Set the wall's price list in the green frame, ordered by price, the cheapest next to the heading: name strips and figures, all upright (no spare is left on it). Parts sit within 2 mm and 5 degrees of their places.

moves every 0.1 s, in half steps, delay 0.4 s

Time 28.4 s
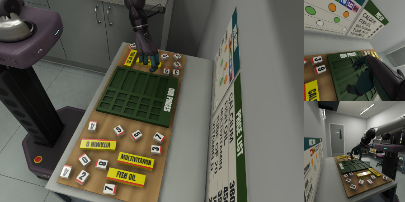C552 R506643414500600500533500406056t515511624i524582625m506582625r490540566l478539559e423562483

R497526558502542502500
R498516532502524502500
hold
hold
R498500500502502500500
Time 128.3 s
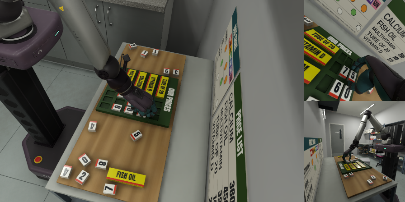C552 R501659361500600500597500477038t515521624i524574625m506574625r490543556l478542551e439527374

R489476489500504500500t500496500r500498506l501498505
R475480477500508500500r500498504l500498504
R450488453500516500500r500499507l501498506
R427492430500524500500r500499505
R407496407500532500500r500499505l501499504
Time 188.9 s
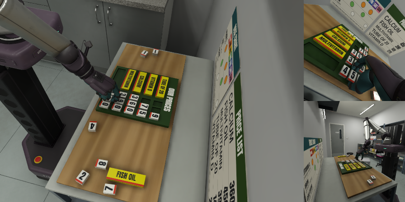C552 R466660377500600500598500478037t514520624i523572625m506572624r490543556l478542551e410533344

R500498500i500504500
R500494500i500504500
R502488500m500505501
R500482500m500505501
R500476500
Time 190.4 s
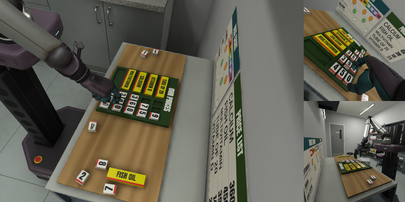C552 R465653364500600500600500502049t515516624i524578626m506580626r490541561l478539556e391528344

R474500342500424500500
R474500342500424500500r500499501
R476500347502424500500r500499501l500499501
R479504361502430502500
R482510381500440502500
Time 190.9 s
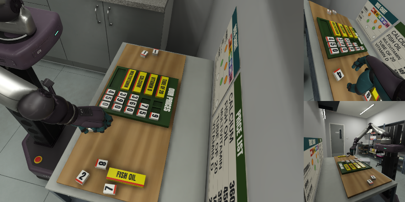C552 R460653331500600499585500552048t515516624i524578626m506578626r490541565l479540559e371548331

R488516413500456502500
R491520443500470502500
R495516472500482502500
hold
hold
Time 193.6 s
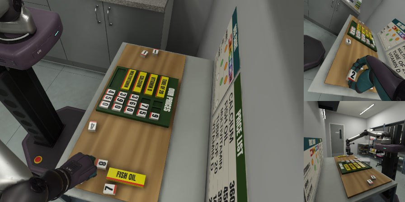C552 R457657301500600500549500587031t515524624i524569626m507569625r490540560l479539554e384568323

R579496632500564498500i498490497r500501499l500501499
R583498636500566498500
R583498638500566498500
R583498638500566498500t502520495r499501499l500501499
R583498638500566498500
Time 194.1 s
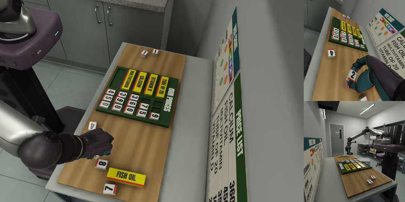C552 R470652321499600500576501565031t515524624i524569626m507569625r490541557l479540552e381555327

R583498636500566500500
R581498632500566500500
R580498628500564498500
R572500616498558498500e660438656
R565504603498552498500
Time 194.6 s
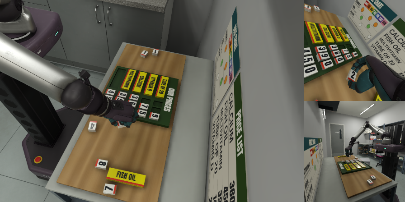C552 R487652349499600500597501524031t515524624i524569625m507569625r490542556l478542551e400537338

R548508579496540500500
R533514556498528500500
R518514531498516500500
R507512514
R502508504
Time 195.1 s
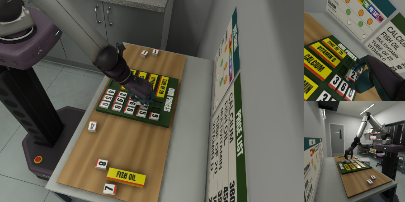C552 R501653372500600501599500485031t515523624i524569625m507569625r490542556l478542551e431525367

hold
hold
hold
R498504500
R500510500
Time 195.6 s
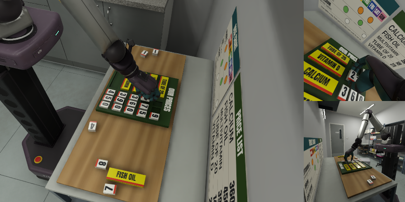C552 R504656376500600500597500478031t515523624i524569625m507569625r490542556l478542551e437525374

R500514498
R500516498
R498514498
R498512500
R498510500
hold
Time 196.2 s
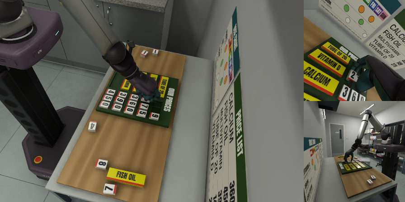C552 R504658376500600500597500478031t515523624i524569625m507569625r490542556l478542551e438527373

R498504500
hold
hold
hold
R498496500
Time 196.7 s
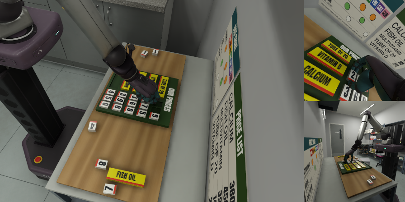C552 R504660376500600500597500478031t515523624i524569625m507569625r490542556l478542551e439529372

Rt502515496i499493498m499493498r500501500
R498494500t500505499i500498499m500498499
Rt500499500i500501500m500501500r500499500
Rt500497500i500503500m500503500r500499500
Rt500497500i500503500m500503500
hold
Rt500498500
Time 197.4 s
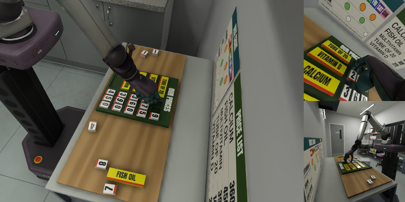C552 R504660376500600500597500478032t515523624i524570625m506570625r490543556l478542551e439529372

Rt500498500
hold
R500500500t500497500
R502500500
R502496500
R500492500
R498486500
R498482500t500501500m500501500r500499502l500499501
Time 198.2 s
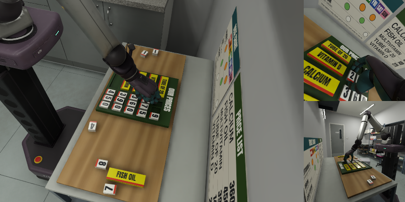C552 R504660376500600500597500478038t515520624i524573625m506573625r490542556l478542551e439528372

R498476500i500501500r500499506l501498505
R500472502t500498500i500505500m500505500r500499505l500499504
R497474512500492500500m500504500l501498504
R496482530500484500500r500500502l501498503
R495488564500468500500r500500502l501499503
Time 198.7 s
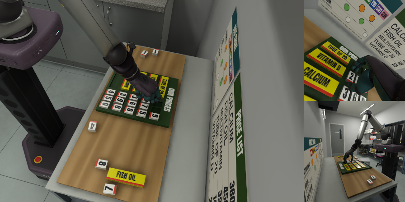C552 R505658376500600500597500478040t515518624i524573625m506574625r490541557l478541551e438527374

R495494596500452500500r500500502
R494496626500436500500r500500502
R491498644500428500500r500500502l500500502
R490498652500424498500r500500502
R490498654502422498500
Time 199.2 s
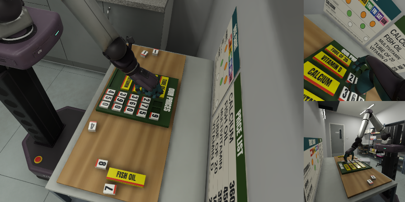C552 R505654382500600500599500488047t514516624i524578625m506578625r490540563l479539557e436524375

R490498654502422500500r500500501
R492498654502422500500
R492498654502422500500
R490500652502424500500
R491504638502430500500
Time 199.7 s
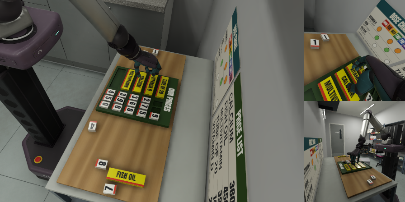C552 R503654411500600499592500538047t514516624i524578625m506578625r490540566l478539560e439528373

R492510620502440500500
R493516590502456498500
R495520560500470498500
R496514532500484498500
R497508514500492500500
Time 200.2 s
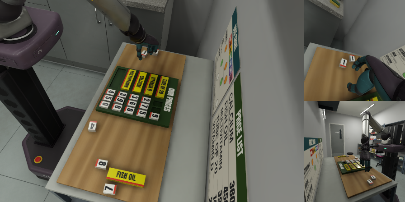C552 R501654442500600500560501580047t514516624i524578625m506578625r490540566l478539560e449536376

hold
hold
hold
hold
hold
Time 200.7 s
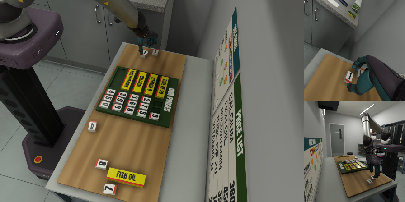C552 R501657452500600499545500589047t514516624i524578625m506578625r490540566l478539560e453541379

R496498496
hold
hold
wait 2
R498516498
R498530498500498500500
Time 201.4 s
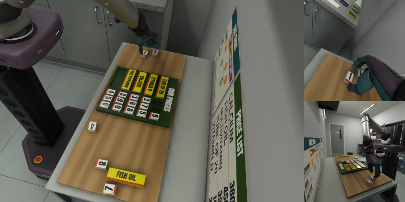C552 R500657452500600500545500589047t514516624i524578625m506578625r490540566l478539560e453541378

R498536498
R498528498t501506500i500494500m500494500
R498516500t501512500i500488500m500488500
hold
Rt500503500i500499500m500499499
Rt501509498i499499499m500498498r500500498l500501498
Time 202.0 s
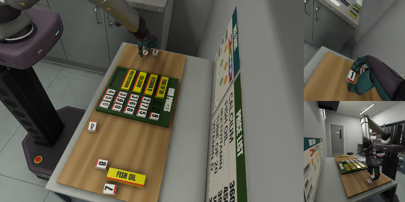C552 R501662452500600500544500590045t515517624i524577625m506577625r490540566l478539560e456545378

Rt501517495i499495498m499494497r500500497l501500497
R498498498t501519495i499492498m499492497l501501497
R498488498t501518495i499490498m500490497r500500497l501501497
R498474496r500500497
R499452486500508500500l500500498
R504438466500516500500r500500497l500500498
